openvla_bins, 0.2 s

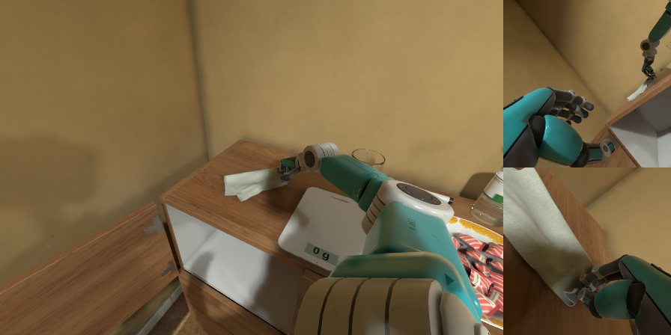R 95 29 612, -8 71 70, -42 -66 62, 0, tips 9 33 79, 14 35 82, 3 36 82, -9 31 81, -19 33 73. L -202 247 204, 34 6 94, -3 100 -5, 34, tips 10 -9 82, 14 -53 83, 2 -53 83, -8 -54 80, -18 -55 72. Head -60 33. Camera 1179, 0 -84 -55

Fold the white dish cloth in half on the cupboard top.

131 125 127 128 128 128 0 128 128 128 128 128 128 128 128 128 128 128 128 128 128 128 128 128 128 128 128 128 139 128 128 128 128 128 128 128 128 128 128 128 128 128 128 128 128 128
